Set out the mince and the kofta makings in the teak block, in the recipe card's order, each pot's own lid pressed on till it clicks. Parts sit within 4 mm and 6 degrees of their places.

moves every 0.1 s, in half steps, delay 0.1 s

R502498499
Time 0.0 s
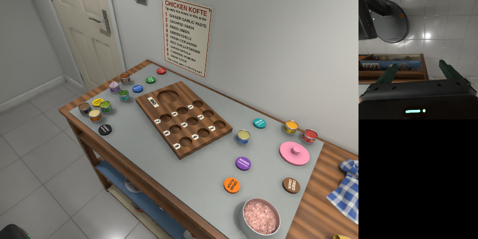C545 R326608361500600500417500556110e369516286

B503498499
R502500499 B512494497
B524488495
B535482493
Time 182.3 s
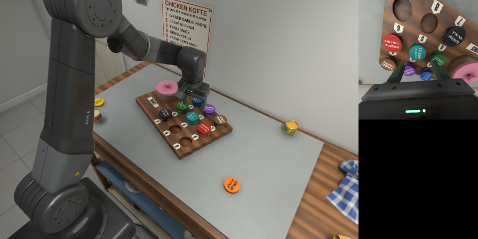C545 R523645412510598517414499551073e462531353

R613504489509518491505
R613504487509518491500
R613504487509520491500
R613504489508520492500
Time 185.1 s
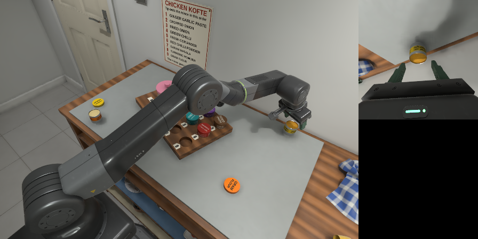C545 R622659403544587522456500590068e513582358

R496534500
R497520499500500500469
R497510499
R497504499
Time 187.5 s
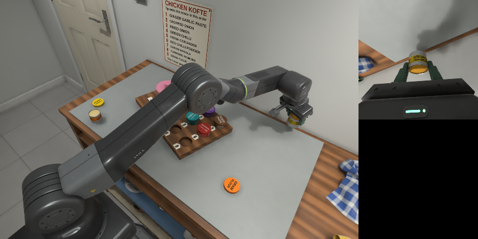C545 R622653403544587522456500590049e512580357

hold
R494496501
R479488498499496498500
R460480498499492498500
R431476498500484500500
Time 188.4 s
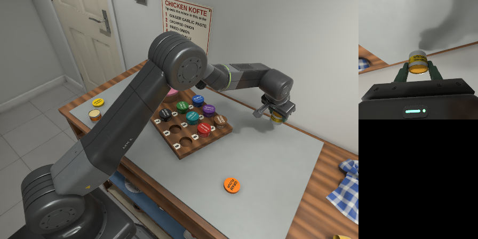C545 R596648403540586531439500579049e497554353

R387492497500474500500
R387492497498474501500
R386492496499474503500
R386492496501474502500
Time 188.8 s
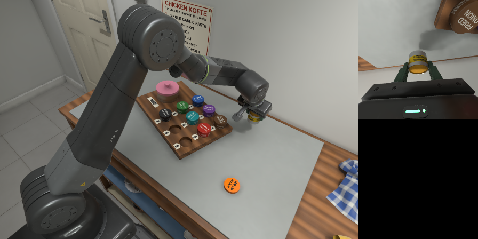C545 R570647402532587538423500564049e484541348

R386492496500474500500
R386492496500474500500
R385492498499474503500
R387492497499474503500
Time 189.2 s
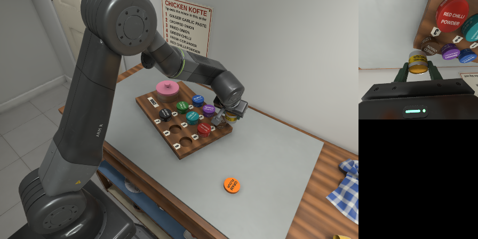C545 R546645402524587544413500549049e472532344

R386492496500474500500
R386492496500474500500
R386492496501474502500
R386498496501474502500
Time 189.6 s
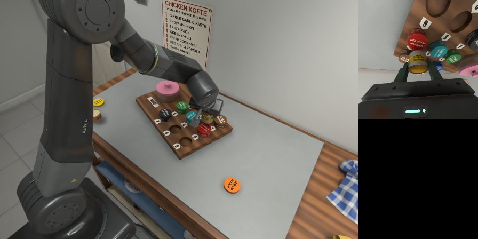C545 R525644401517587547406500534049e461525339

R388504495501474502500
R391514496498476501500
R400526496500478500500
R431536498501484502500
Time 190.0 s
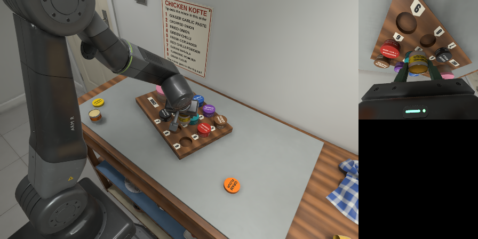C545 R500648400508587549401501515049e452521337

R464536498501490502500
R488522497
R497508497
hold
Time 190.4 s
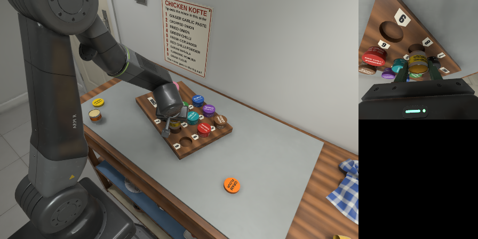C545 R497653400506587550401500512049e454523340

hold
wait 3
R502498499
hold
hold
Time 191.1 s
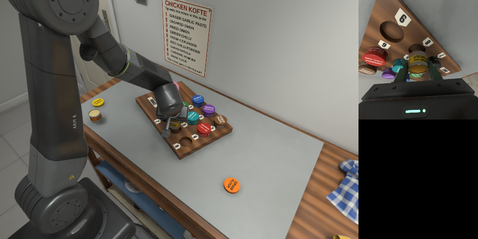C545 R498653400506587550401500512049e454523340

hold
R498514496
R498528496
R498532496
R498528496
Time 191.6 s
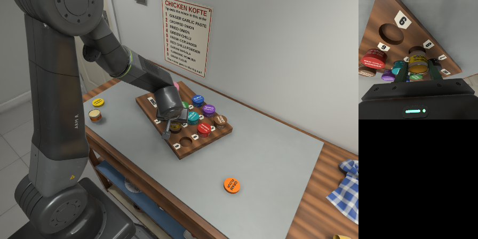C545 R498657400506587550401500512049e457525343

R498528496
R499526498500500500515
R500514500500500500514
hold
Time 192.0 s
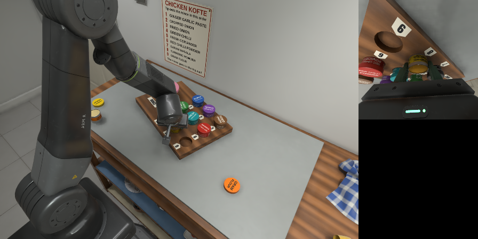C545 R498662400506587550401500513049e460527346

R497500499
hold
hold
hold
R499480498
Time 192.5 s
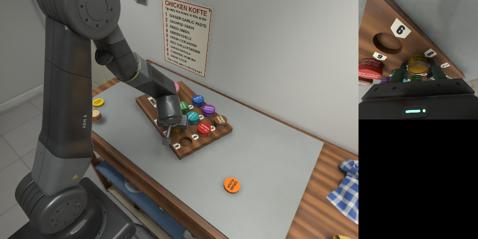C545 R498663400506587550401500513063e460527346

R497458499
R486432504
R473418512497500499511
R445430524494498501500
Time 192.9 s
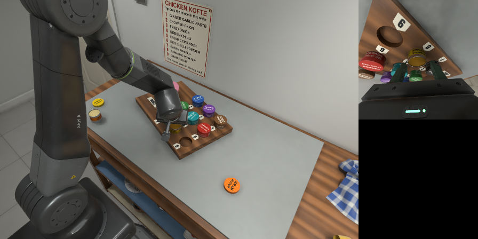C545 R495650401506587549401500512063e451521338

R422454537492496501500
R408480545490496502500
R404496545489496500500
R404508545491498500500
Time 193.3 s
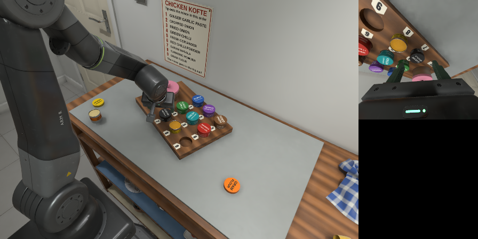C545 R479644409504590543400500510074e439519337

R406514544492498501500
R406518544492496501500
R406518544490496502500
R406518544490496502500
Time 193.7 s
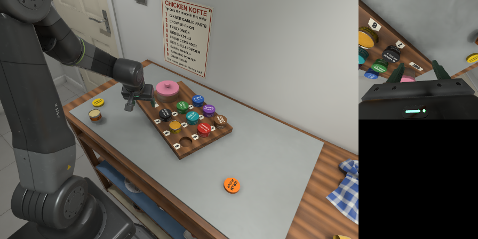C545 R457648420503593536400500507074e432521345

R406518544492496501500
R406518544492496501500
R405518542492496501500
R406518544490496502500
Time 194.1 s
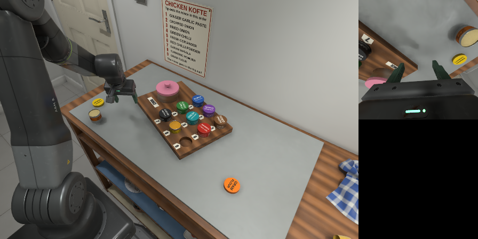C545 R436652430502596530400501504074e423525354

R408518543490496502500
R408518543492498501500
R407520541492496501500
R409522540492496501500
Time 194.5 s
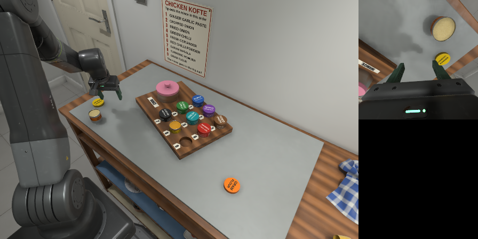C545 R419656438501597523400500503074e414531363

R415524540492496501500
R434522529494498501500
R458520519496498502500
R482510508
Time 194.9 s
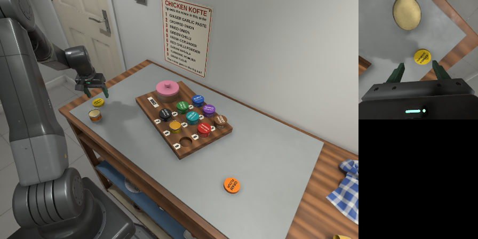C545 R403661446501598518400500500074e406538371

hold
R501498497500500500500
hold
hold
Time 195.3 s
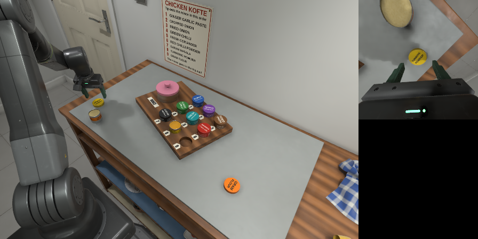C545 R401662447500599517400500500074e405539371

hold
hold
hold
R503498497
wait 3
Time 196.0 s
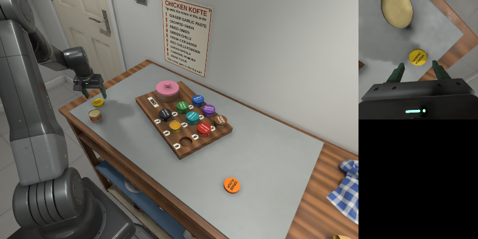C545 R402662447500599517400500500074e406539371

R501514497
R500532496
R500538496
R501534497500500500469
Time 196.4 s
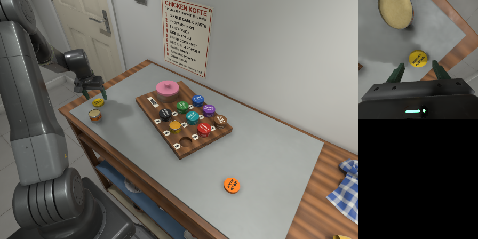C545 R402666447500599517400500500074e405541374

R501522497
R501510497
R501502497
hold
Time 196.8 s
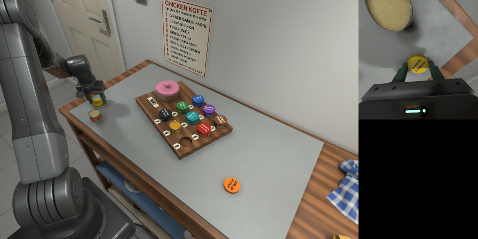C545 R402670447500599517400500500055e404543376

hold
R501500497
R501496497
R501490497
R501476497
R501466497
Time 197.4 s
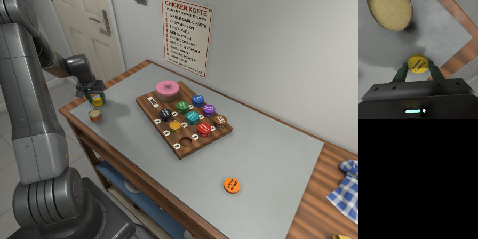C545 R402668446500599517400500500055e405542374

R501462497
R499466498
R500478500
hold
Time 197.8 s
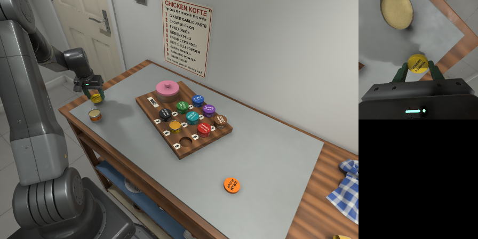C545 R402662447500599517400500500055e406539371

hold
R501498497
R503496497
R510484493
R523472488500502500500
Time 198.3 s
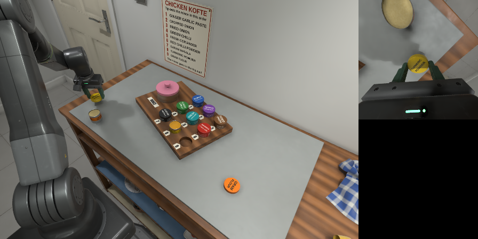C545 R402661446500599517400500500055e406538370

R550466474500504500500
R573468461500506500500
R589474454500508500500
R593482452500510500500
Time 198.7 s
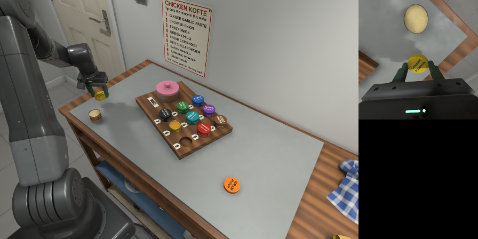C545 R414655441500598517400500503055e414531363

R595488453500510500500
R595490453499508498500
R597492453499508498500
R596492451500508500500
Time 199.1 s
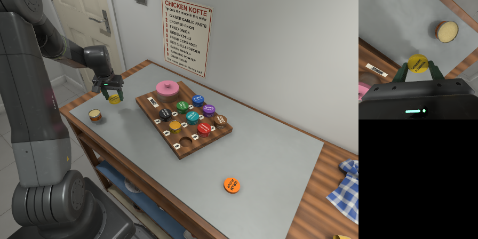C545 R434653431501599517400500510055e423527357

R596492451500510500500
R594494452499510498500
R595492453499508498500
R594492452499508498500
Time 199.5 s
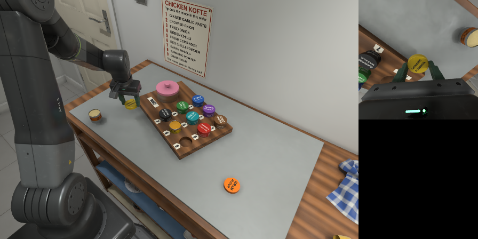C545 R457651419502599517401500517055e432524352

R596492451500508500500
R594494452500510500500
R595494453499510498500
R594496452499508498500
